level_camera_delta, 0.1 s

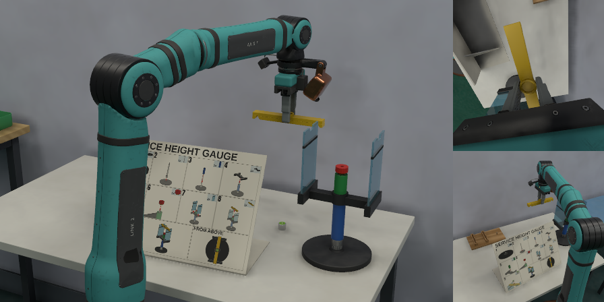R 168 513 1726, 0 100 0, 42 0 91, 30. Camera 840, 0 34 94, 100 0 0

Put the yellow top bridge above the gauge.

R540461461500501500470
